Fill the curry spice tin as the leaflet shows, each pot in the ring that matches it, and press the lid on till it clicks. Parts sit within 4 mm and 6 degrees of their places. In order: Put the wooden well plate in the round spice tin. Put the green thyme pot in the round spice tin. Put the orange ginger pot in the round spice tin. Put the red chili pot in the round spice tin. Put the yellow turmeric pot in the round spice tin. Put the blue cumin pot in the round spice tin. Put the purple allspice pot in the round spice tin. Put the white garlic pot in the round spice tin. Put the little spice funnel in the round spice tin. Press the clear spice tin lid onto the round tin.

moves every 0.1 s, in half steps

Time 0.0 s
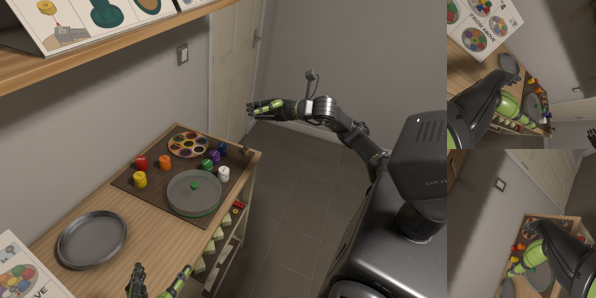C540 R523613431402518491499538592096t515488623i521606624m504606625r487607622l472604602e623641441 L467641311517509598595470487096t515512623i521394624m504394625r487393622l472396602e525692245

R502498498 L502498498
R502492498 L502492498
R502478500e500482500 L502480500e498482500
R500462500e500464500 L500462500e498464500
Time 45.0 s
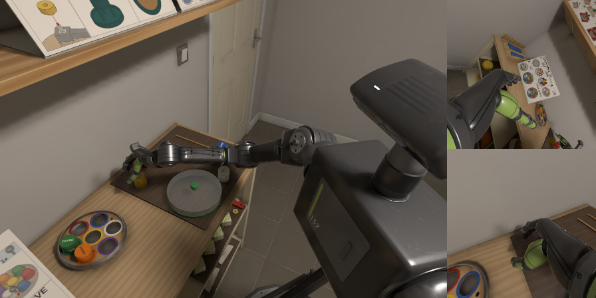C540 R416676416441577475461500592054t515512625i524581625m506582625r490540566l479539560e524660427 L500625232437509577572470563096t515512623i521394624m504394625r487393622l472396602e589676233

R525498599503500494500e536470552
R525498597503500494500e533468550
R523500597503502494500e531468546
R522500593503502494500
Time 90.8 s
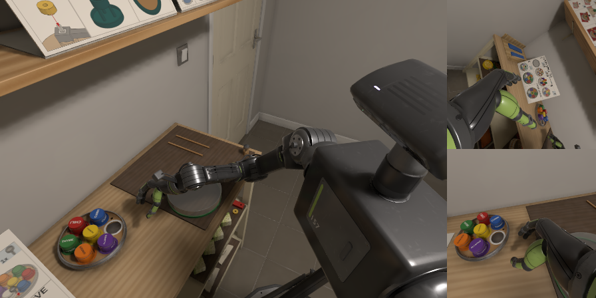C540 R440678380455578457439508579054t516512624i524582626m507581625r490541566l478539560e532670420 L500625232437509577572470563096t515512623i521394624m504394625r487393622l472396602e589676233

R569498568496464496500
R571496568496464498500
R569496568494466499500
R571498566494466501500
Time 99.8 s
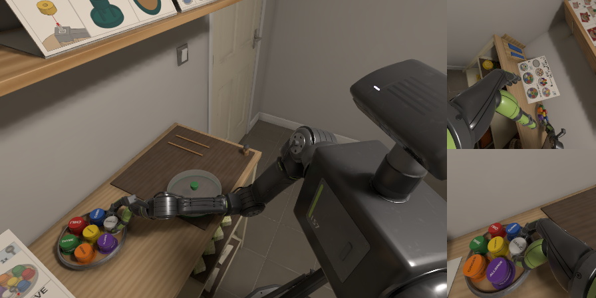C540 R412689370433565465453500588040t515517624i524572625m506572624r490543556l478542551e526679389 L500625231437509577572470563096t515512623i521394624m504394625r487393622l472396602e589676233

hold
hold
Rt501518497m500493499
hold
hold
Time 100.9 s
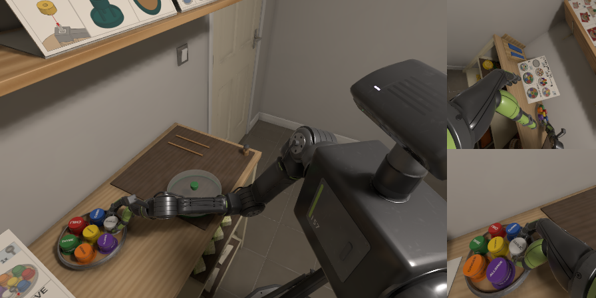C540 R412689371433565465453500588041t515516624i524572625m506572625r490543556l478542551e526679389 L501625232437509577572470563096t515512623i521394624m504394625r487393622l472396602e589676233

R502500502t500496500i500504500m500505500
Rt500495500i500509500m500509500r500499502l500499501
Rr500498504l501497503
Rt500499500i500505500r500499503l500498504
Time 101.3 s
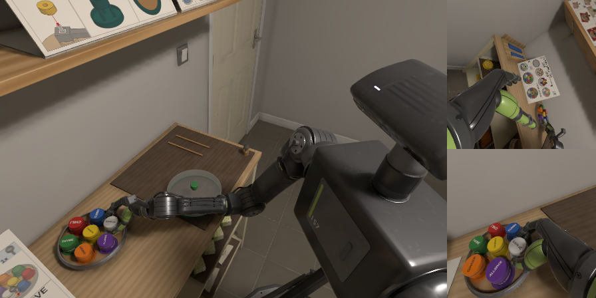C540 R412689371433566465453500588054t515511624i524580625m506580625r490542558l478541552e526679389 L501625232437509577572470563096t515512623i521394624m504394625r487393622l472396602e589676233

Rm500501500r500499506l501499506
R504486502l501500505e495496507
R504468502r500499505
R517452514l500499502
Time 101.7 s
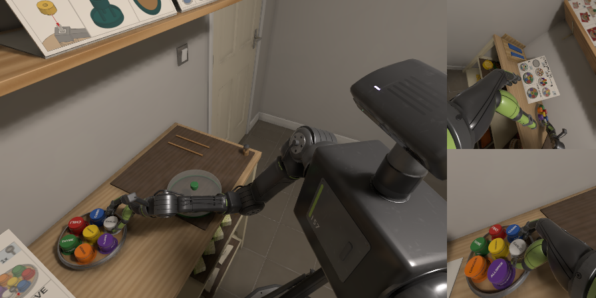C540 R412686371433565465453500588055t515512624i524581625m506581625r490541564l479540558e525679390 L501625232437509577572470563096t515512623i521394624m504394625r487393622l472396602e589676233

R540444535r500500502l500500502
R553450546
R549464544
R535480530e521502531
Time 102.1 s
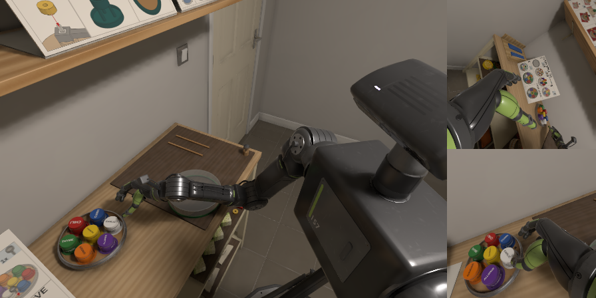C540 R422676379433565465454500589055t515512624i524581625m506581625r490541566l479539560e530680397 L501625232437509577572470563096t515512623i521394624m504394625r487393622l472396602e589676233

R515492514
hold
hold
hold
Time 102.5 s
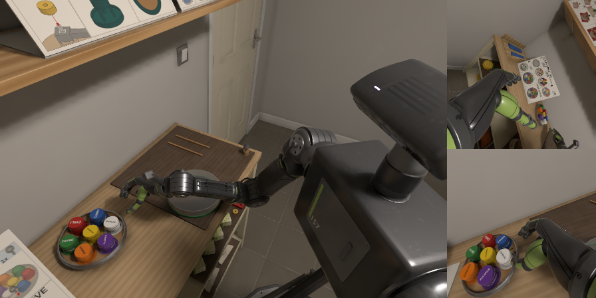C540 R423675381433566465453500589055t515512624i524581625m506581625r490541566l479539560e531679399 L500625232437509577572470563096t515512623i521394624m504394625r487393622l472396602e589676233

Ri499501500m500499500
Rt500495501i498507501m499490497
Rt500486501i495516501m499471479
Rt500480499i494520499m499465461
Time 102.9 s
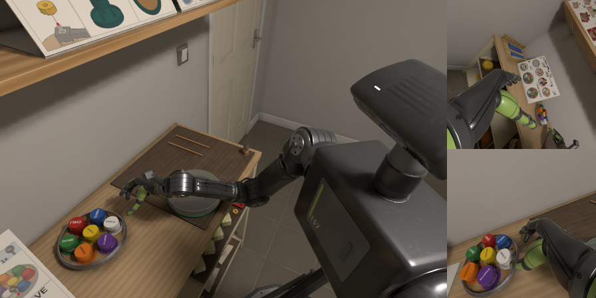C540 R424675381433566465453500589059t515503626i521593627m506561614r490541566l479539560e531679399 L501625232437509577572470563096t515512623i521394624m504394625r487393622l472396602e589676233

R502498500t501481497i494517497m500475456
Rt501488498i498509498m501490470
Ri498504499
Rm501499495
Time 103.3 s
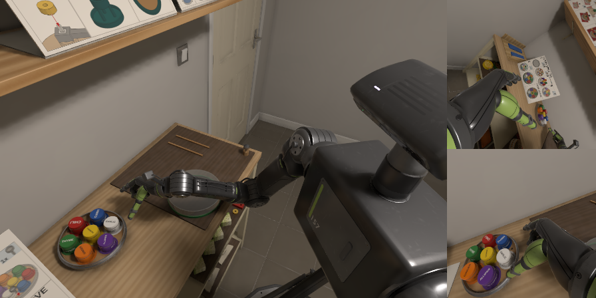C540 R424675381433566465453500589073t516487623i516606624m506544576r490541566l479539560e531679399 L500625232437509577572470563096t515512623i521394624m504394625r487393622l472396602e589676233

hold
R511498511502498496500t499513502i499489502m500500499
R527498525505494491500t499515502i499483502
R547496544506490485500t500514501i500484501
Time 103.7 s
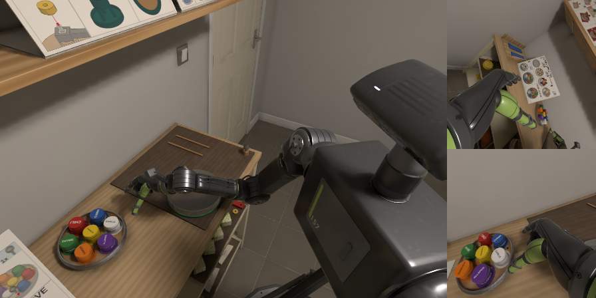C540 R428675384437570465451500587055t515498624i515592626m506543574r490541566l479539560e533679402 L500625231437509577572470563096t515512623i521394624m504394625r487393622l472396602e589676233

R566496560509484477500i500489500
R575494567513482475500i500490500e537476585
R577496569513482475500t500502499i500489500e543470585
R577496569513482475500t500501498i500496500e548468576
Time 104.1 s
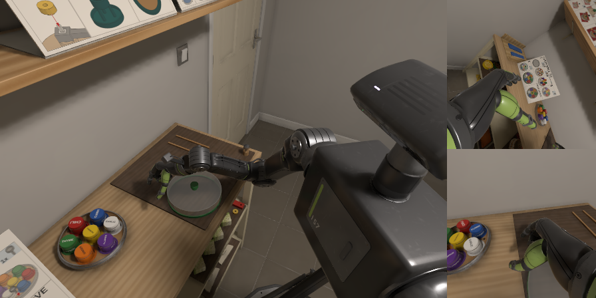C540 R444675399456583465440502580042t515504625i515579626m506544574r490541566l479539560e541675419 L501625232437509577572470563096t515512623i521394624m504394625r487393622l472396602e589676233

R579496569513482477500t500508500i500495500e555466569
R579498569513484477500t500510500e559464563
R577498567512484479500t500510500
R577496567514484481500t500499499i500497499
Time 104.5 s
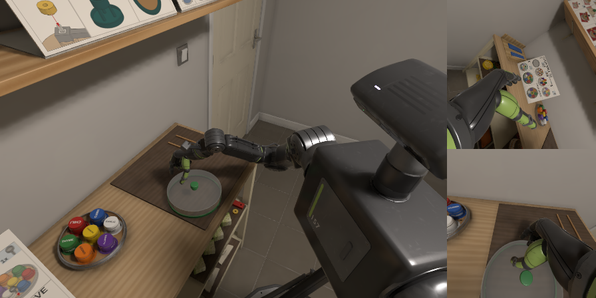C540 R462675415474591469431505572031t515514625i515576626m506544574r490541566l479539560e554667432 L501625232437509577572470563096t515512623i521394624m504394625r487393622l472396602e589676233

R577498567514486483500t500504499i501492499m500500498r500500499l500500499
R577498569512486483500t500500499i500498500m500500499r500499500l500499500
R579498567512486485500t500509499i500494499m500500499r500500499l500500499
R579500567514488487500t499503500i499505500m500500501r500500501l500500501
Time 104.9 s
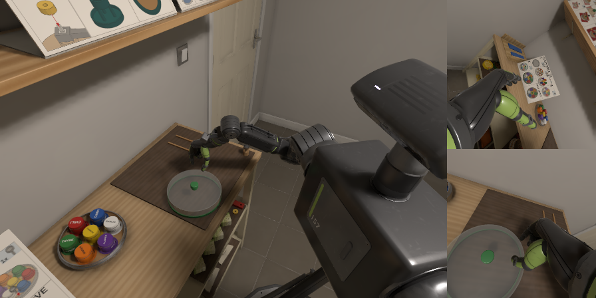C540 R480675430487596476425506565025t515517624i515571625m506544573r490540565l478539559e570662437 L501625232437509577572470563096t515512623i521394624m504394625r487393622l472396602e589676233

R579500567514488487500
R577500567513486489500t500499501
R577500567513488491500e574478488
R579500567513488491500
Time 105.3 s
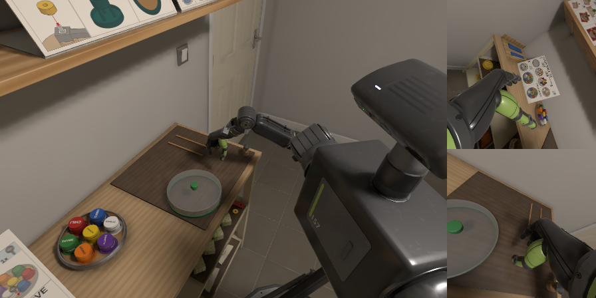C540 R498676446496599485419506558027t515517624i515576625m506544574r490540566l478539560e587658435 L501625232437509577572470563096t515512623i521394624m504394625r487393622l472396602e589676233

R579500567513488493500
R579500567511488495500
R579500567511490495500e550496465
R579500567512490497500e537510460
